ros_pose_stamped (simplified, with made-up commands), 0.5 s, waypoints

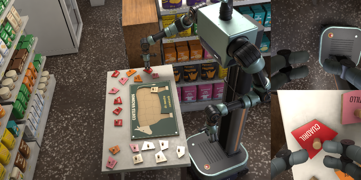R 335 -571 869, 0 0 -100, 31 95 0, 18, tips 0 -18 129, 12 17 131, -12 17 130. L 249 257 899, 0 0 -100, 0 -100 0, 18, tips 0 18 129, 12 -17 131, -12 -17 131. Base. Camera 851 1121 2375, -16 -69 -70, -93 33 -12
right_pose: {position: {x: 0.3349, y: -0.5711, z: 0.8688}, orientation: {x: 0.155, y: 0.988, z: 0.001, w: 0.002}}
right_gripper: {position: 0.0181}
right_thumb: {thumb_x: 0.0000, thumb_y: -0.0183, thumb_z: 0.1290}
right_index: {index_x: 0.0115, index_y: 0.0167, index_z: 0.1309}
right_middle: {middle_x: -0.0115, middle_y: 0.0171, middle_z: 0.1303}
left_pose: {position: {x: 0.2486, y: 0.2571, z: 0.8993}, orientation: {x: -1.000, y: 0.001, z: -0.002, w: 0.002}}
left_gripper: {position: 0.0178}
left_thumb: {thumb_x: 0.0000, thumb_y: 0.0181, thumb_z: 0.1295}
left_index: {index_x: 0.0115, index_y: -0.0168, index_z: 0.1305}
left_middle: {middle_x: -0.0115, middle_y: -0.0168, middle_z: 0.1305}
base: {forward: 0.0000, left: 0.0000, turn_left: 0.000}

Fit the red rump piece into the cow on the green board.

right_pose: {position: {x: 0.3346, y: -0.5711, z: 0.8399}, orientation: {x: 0.155, y: 0.988, z: 0.000, w: 0.001}}
right_gripper: {position: 0.0120}
right_thumb: {thumb_x: 0.0000, thumb_y: -0.0148, thumb_z: 0.1294}
right_index: {index_x: 0.0115, index_y: 0.0142, index_z: 0.1304}
right_middle: {middle_x: -0.0115, middle_y: 0.0151, middle_z: 0.1308}
left_pose: {position: {x: 0.2486, y: 0.2572, z: 0.8992}, orientation: {x: -1.000, y: 0.001, z: -0.002, w: 0.002}}
left_gripper: {position: 0.0182}
left_thumb: {thumb_x: 0.0000, thumb_y: 0.0180, thumb_z: 0.1294}
left_index: {index_x: 0.0115, index_y: -0.0171, index_z: 0.1307}
left_middle: {middle_x: -0.0115, middle_y: -0.0171, middle_z: 0.1307}
base: {forward: -0.0001, left: -0.0002, turn_left: 0.000}
